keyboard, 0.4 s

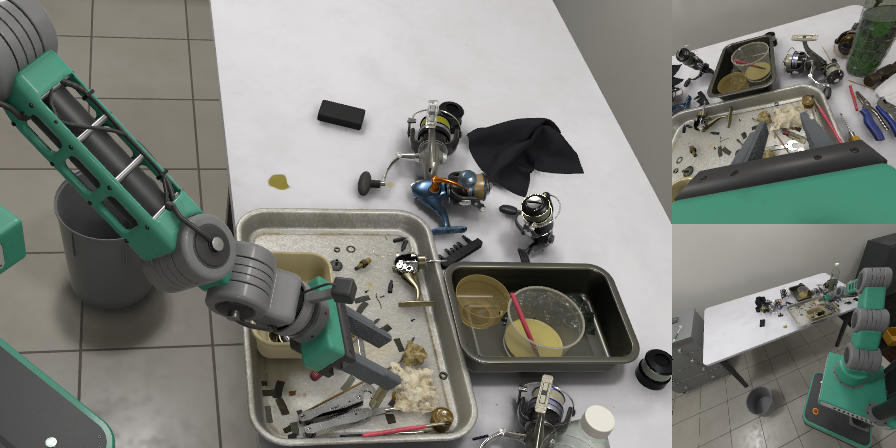R 210 1002 733, 76 64 12, 15 0 -99, 56. Camera 1827, 10 71 69, 99 -14 0

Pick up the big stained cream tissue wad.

> d5 f3 s2
